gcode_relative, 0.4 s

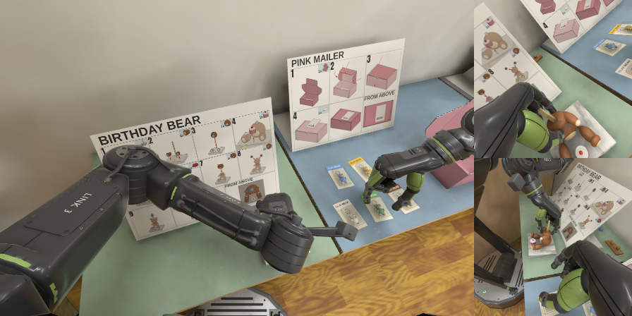R 319 -325 164, -41 11 -91, 26 97 0, 28, tips 15 17 125, 15 77 125, 7 43 74, -10 41 66, -21 39 59. L 304 -113 84, 1 -14 -99, -100 -5 0, 16, tips 15 -25 124, 16 -68 125, 6 -45 62, -10 -43 56, -22 -42 50. Base. Head 0 53. Camera 96 -3 627, 60 0 -80, 0 -100 0

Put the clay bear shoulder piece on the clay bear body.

T1 G91 G1 X0.0 Y0.0 Z0.0 A0.0 B0.0 C0.0 S28.0
T2 G91 G1 X-0.2 Y-0.2 Z-7.1 A0.0 B0.0 C0.0 S15.0
T2 M100 (thumb) -2.4 14.9 3.6
T2 M100 (index) -1.7 -13.1 3.8
